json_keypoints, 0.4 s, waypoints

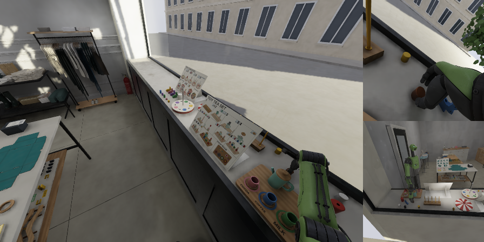R 659 -423 46, 0 0 -100, 78 -63 0, 41, tips 15 20 124, 24 76 125, 6 76 125, -10 40 65. Base. Camera 131 28 672, 73 26 -63, 34 -94 0
{"arm": {"points": [659.6, -422.9, 166.4, 635.7, -404.1, 46.4, 683.0, -442.2, 46.4], "thumb": [15.5, 20.2, 124.2], "index": [23.8, 75.9, 125.2], "middle": [6.4, 76.0, 125.0], "ring": [-9.7, 40.3, 65.2]}, "base": [0.0, 0.0, 0.000]}

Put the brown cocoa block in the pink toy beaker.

{"arm": {"points": [658.5, -422.8, 155.8, 635.2, -404.1, 35.5, 684.2, -442.9, 36.1], "thumb": [15.5, 18.2, 124.2], "index": [23.8, 75.6, 125.2], "middle": [6.4, 75.6, 124.9], "ring": [-9.7, 40.3, 66.2]}}
